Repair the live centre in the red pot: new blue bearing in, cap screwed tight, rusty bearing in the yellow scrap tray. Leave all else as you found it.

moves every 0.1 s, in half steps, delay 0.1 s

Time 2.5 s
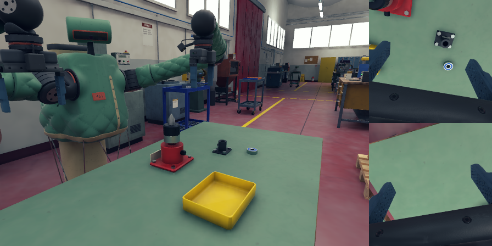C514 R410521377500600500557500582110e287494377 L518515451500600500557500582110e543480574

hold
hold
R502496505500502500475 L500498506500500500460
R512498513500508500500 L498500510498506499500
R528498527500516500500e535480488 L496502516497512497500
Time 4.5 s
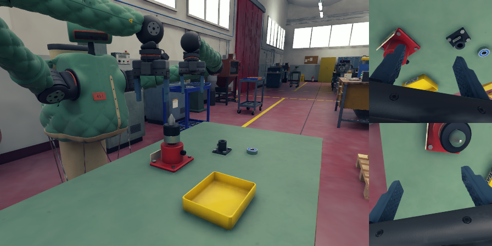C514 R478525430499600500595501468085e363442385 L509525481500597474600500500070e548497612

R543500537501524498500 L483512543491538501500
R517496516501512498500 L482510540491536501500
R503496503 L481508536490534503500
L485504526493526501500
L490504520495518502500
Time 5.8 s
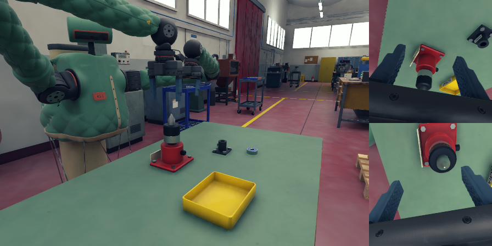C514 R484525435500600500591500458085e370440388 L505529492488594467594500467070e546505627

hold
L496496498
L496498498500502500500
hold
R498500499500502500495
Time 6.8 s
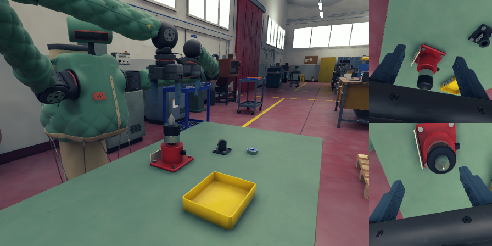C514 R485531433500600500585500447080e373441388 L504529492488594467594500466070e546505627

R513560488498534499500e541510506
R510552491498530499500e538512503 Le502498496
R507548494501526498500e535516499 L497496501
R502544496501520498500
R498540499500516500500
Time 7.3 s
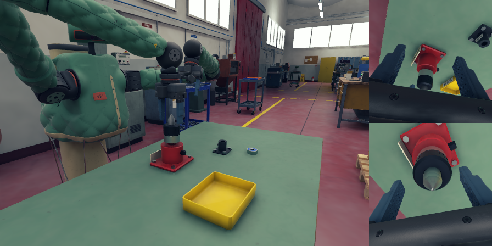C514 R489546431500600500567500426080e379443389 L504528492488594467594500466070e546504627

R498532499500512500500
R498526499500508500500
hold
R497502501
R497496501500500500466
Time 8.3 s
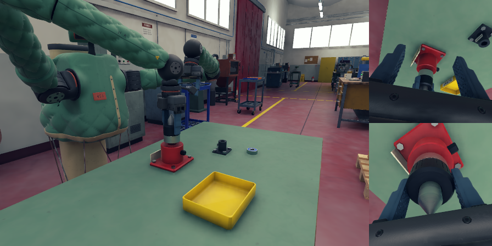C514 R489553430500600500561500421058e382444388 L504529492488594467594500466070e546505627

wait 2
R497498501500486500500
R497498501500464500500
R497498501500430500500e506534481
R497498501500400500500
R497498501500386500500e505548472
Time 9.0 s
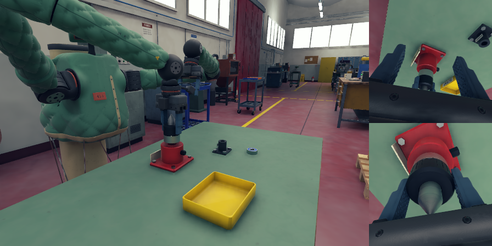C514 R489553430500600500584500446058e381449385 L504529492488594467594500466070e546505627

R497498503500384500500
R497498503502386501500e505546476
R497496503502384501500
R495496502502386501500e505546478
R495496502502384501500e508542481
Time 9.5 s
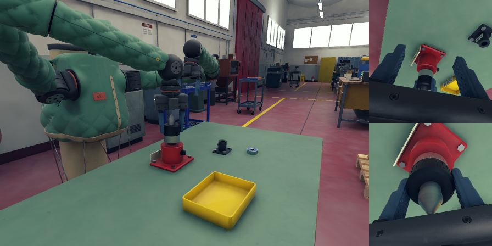C514 R489553430500600499589500545058e379459379 L504529492488594467594500466070e546505627

R495496502502386501500
R495496502502386501500e509542484
R495496502501384503500
R495496502499384502500e512538487
R495496502499384502500e511534489
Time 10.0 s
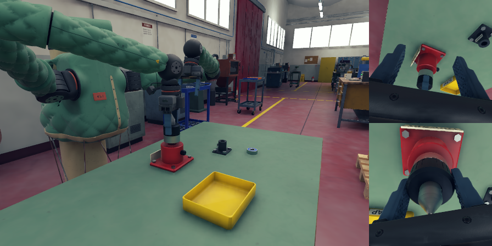C514 R489553430500600500508500600058e379468375 L504528492488594467594500466070e546504627

R496496500499384502500e510530491
R496496500499386502500
R496496500499384502500e510532491
R496496500499384502500e513526495
R496496500499384502500
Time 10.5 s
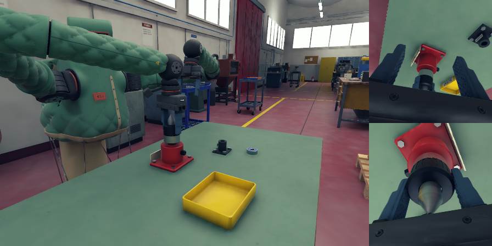C514 R489553431500600500419500558058e378475373 L504528492488594467594500466070e546505627

R496496500499384502500e511528494
R496496500500384500500
R496496500500386500500e510524496
R496496500500386500500
R496496500500386500500e510524496
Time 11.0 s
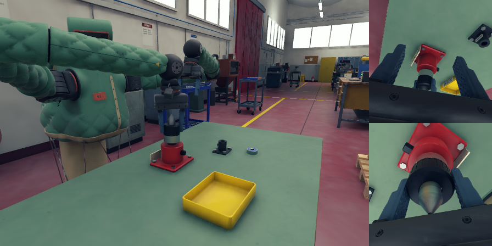C514 R489553431500600500408500460058e378480371 L504528492488594467594500466070e546504627

R496496500500384500500
R496496500500384500500e510522497
R496494500500384500500
R497494501500386500500e510522497
R497494501500392500500
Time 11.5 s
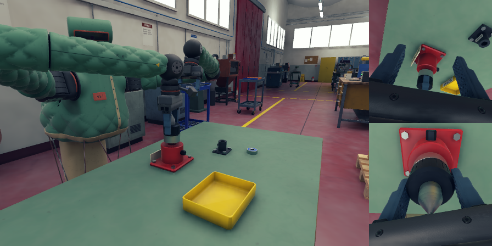C514 R489553431500600500487500401058e379486369 L504529492488594467594500466070e546505627

R497494501500428500500
hold
R497494501500496500500
hold
hold
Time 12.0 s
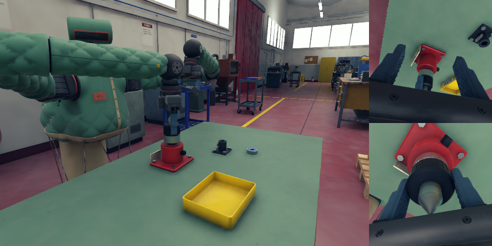C514 R489553430500600500529500404058e379488369 L504528492488594467594500466070e546505627

R497496501500506500511
R497498501500520500500e509494504
R497498501500556500500
R497498501500592500500e509488506
R497498501500612500500
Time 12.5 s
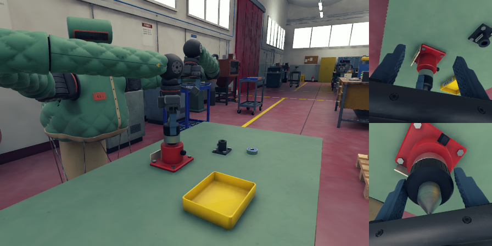C514 R489553431500600500503500400069e379485370 L504528492488594467594500466070e546505627

R498498499500618500500e509488506
R497498501500616500500
R497496501500616500500e509486506
R497498501500616500500e510482508
R498496499498616499500
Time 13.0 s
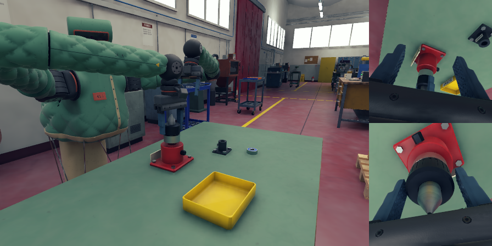C514 R489553431500600500415500447069e378480371 L504529492488594467594500466070e546505627

R498498499498616499500e510484508
R497496501500616500500
R497496501500616500500e510482508
R497498501500616500500
R500496500500616500500e513476512
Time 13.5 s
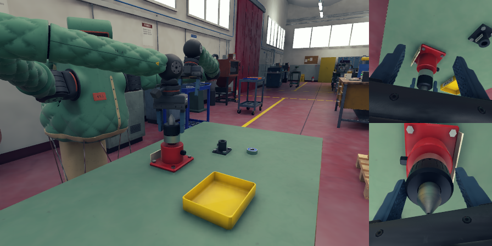C514 R489553431500600500412500547069e378475373 L504528492488594467594500466070e546505627

R500496500500614500500
R497496501500616500500e511478511
R497498501500616500500
R497498501500614500500e511480511
R498498499500614500500e512476513
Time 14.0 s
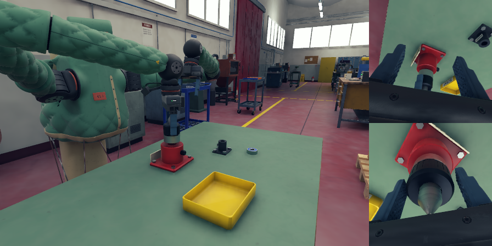C514 R489553431500600500496500600069e379468375 L504528492488594467594500466070e546505627

R497496501500616500500
R497496501500616500500e511474515
R497498501498618499500
R498496499498608499480e513472516
R497498501500564500500
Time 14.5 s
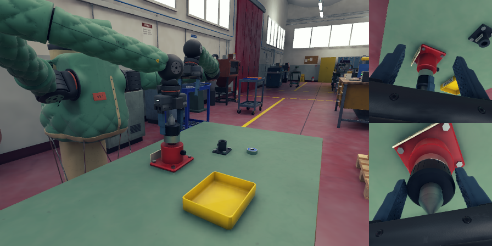C514 R489553431500600499584501554069e379459379 L504529492488594467594500466070e546505627

R498496499500510500500
R498500499500450500500e508526490
R496498498500408500500e506536485
R496498498500388500500e506538485
R498498499500384500500
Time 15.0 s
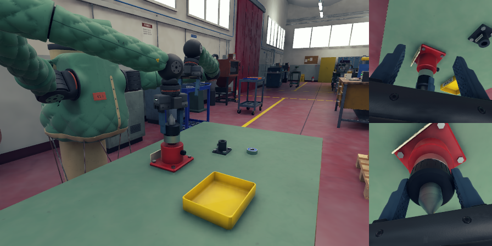C514 R489553431500600500568500573058e379463377 L504529492488594467594500466070e546505627

R498498499500380500500e509542484
R498498499500384500500e509532489
R497498501500384500500
R497498501500382500500e509536489
R497498501500384500500
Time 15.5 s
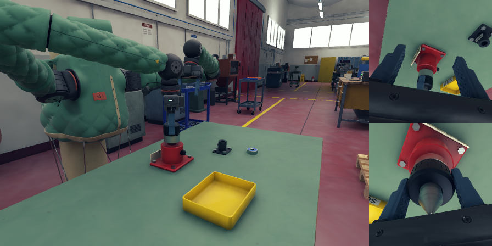C514 R489553430500600500471501596058e378471374 L504529492488594467594500466070e546505627

R497498501500382500500e512534492
R497498503500382500500
R497498503500382500500e511530494
R497496503499384502500
R497496503499386502500e514524497
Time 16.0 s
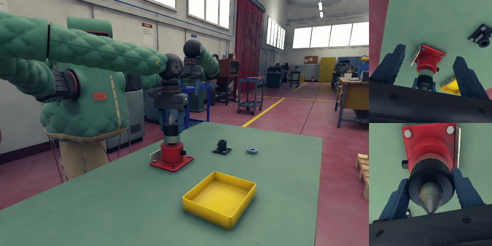C514 R489552430500600500403500523058e378477372 L504529492488594467594500466070e546504627

R497496503499382502500
R497496503499382502500e512524496
R495496502499384502500
R495496502499384502500e512524496
R495496502499382502500e510524496
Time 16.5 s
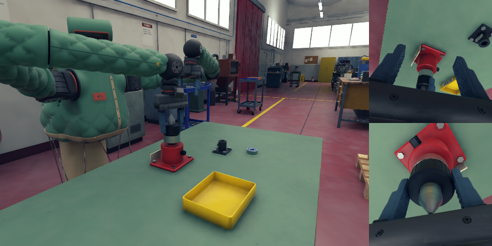C514 R489552430500600500431500427058e378483370 L504528492488594467594500466070e546505627

R495496502499382502500e512518498
R495496502499382502500
R493496501499392502500e510522497
R493496501499430502500
R493496501500470500500
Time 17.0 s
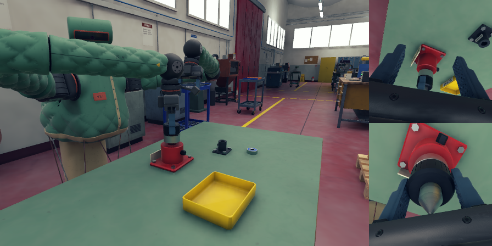C514 R489552431500600500523500403058e379487369 L504529492488594467594500466070e546505627

hold
hold
R496498500500508500511
R496500500499520502500
R496500500500556500500e511494505
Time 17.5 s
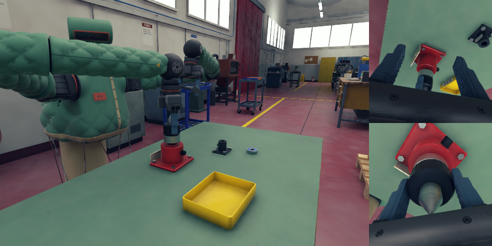C514 R489552431500600500526500403069e379487369 L504528492488594467594500466070e546505627

R499498502498592499500
R500496500498612499500e510486506
R497498501500618500500
R498496499500614500500e507486505
R497496501500616500500
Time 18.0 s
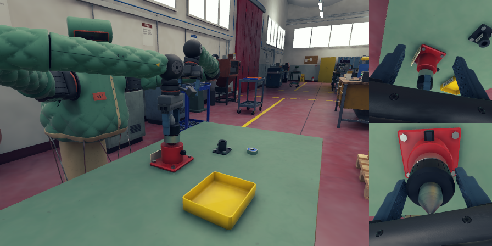C514 R489553431500600500444500417069e379483370 L504529492488594467594500466070e546505627

R497496501500616500500e510482508
R497498501500616500500
R498496499500616500500e510482508
R498498499500618500500
R497496501498616499500e510480508
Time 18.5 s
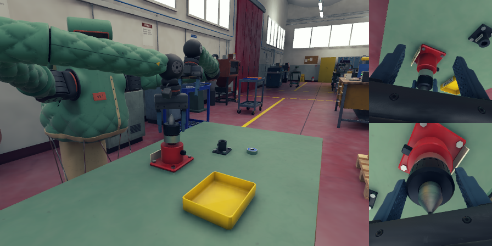C514 R489553431500600500400500507069e379477372 L504528492488594467594500466070e546504627

R497498501500616500500e511480511
R499496502500614500500
R500498500500616500500e511484509
R497498501500616500500e511478511
R497496501500614500500
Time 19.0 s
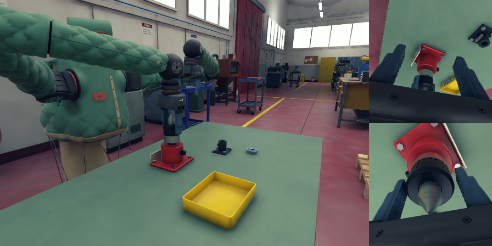C514 R489553431500600500456500590069e379470374 L504528492488594467594500466070e546505627

R497496501500616500500e511480511
R498496499498616499500e512474513
R498496499498618499500
R497498501500618500500e511474515
R497498501501616498500
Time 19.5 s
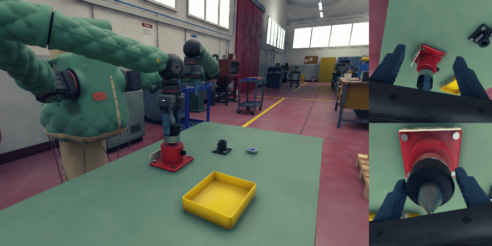C514 R489553431500600499555501584069e379463377 L504528492488594467594500466070e546505627

R497498501500608500480e513474516
R497498501500564500500
R498496499500510500500
R498498499500450500500
R498496499500408500500e508534486
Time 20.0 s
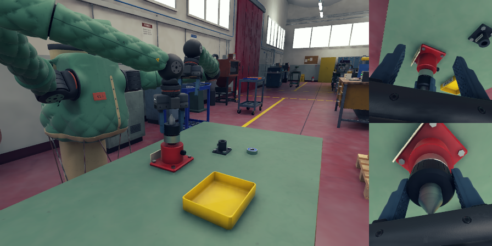C514 R489553431500600500590501544058e379460379 L504528492488594467594500466070e546505627

R498496499500388500500
R500496500500382500500e510536487
R500496500500382500500
R499496502500382500500e509534489
R499496502500382500500
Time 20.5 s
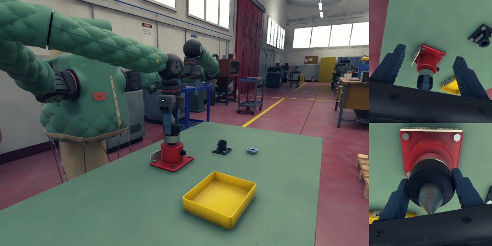C514 R489553431500600499513501599058e379468375 L504528492488594467594500466070e546505627

R499496502500380500500e509536489
R499496502502382501500e510532491
R499496502502380501500
R499496502500382500500e510534491
R498496504500384500500e511528494
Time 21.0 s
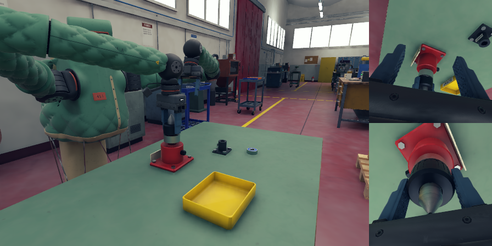C514 R489552430500600500421500561058e378475372 L504529492488594467594500466070e546505627

R498496504500380500500
R498496504500384500500e511530494
R498496504499384502500
R497496503499384502500e512524496
R497496503499382502500
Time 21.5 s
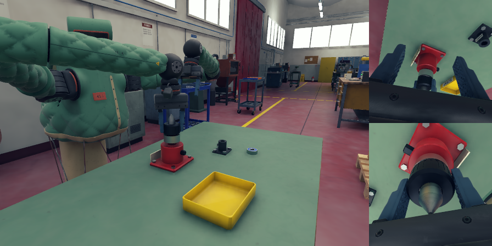C514 R489552430500600500408500461059e379481371 L504528492488594467594500466070e546504627

R497496503499382502500e510526496
R497496503499384502500e513520499
R497496503499382502500
R497496503499384502500e512526496
R495494502499390502500
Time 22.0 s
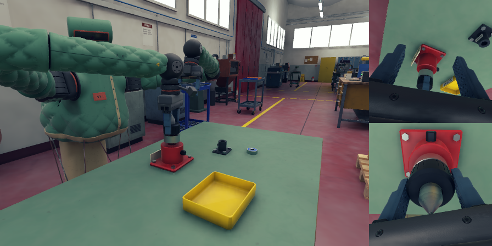C514 R489552430500600500487500401058e379486369 L504529492488594467594500466070e546505627

R495496502500428500500e511514500
R496496500500470500500
hold
hold
R497496501500506500510
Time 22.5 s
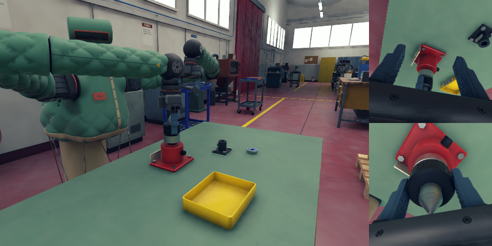C514 R489552431500600500529500404058e379487369 L504528492488594467594500466070e546504627

R497498501500518500500
R497498501500554500500
R497498501500592500500e510488506
R497498501500612500500
R497496501500614500500e508482507
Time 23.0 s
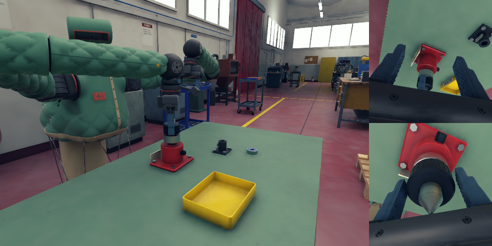C514 R489552431500600500483500402068e379485370 L504529492488594467594500466070e546505627

R498498499500618500500
R500496500500616500500e510486506
R497498501500616500500
R497496501500616500500e511482509
R497498501500616500500
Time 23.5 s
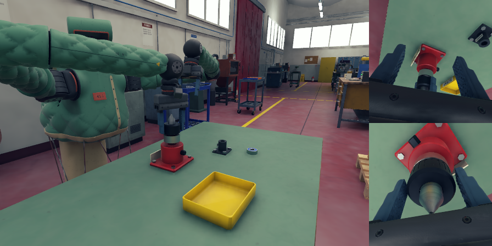C514 R489552431500600500406500466068e379480371 L504528492488594467594500466070e546505627

R498496499500616500500e510482508
R498498499500614500500
R498496499500614500500e511478511
R497498501500614500500
R497496501500616500500e511480511
